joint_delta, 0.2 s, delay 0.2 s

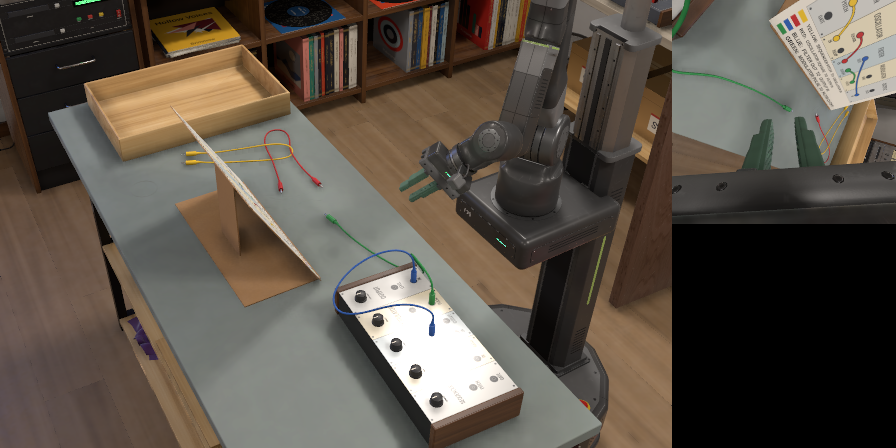R joints -30 14 137 -78 46 50, 394 -3 1040, 53 -51 -68, 49 -47 73, 22. Torso joints 492. Base. Camera 1241 1156 2118, -39 -67 -63, -87 50 0

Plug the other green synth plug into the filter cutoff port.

R649640435439541205500 B500500500
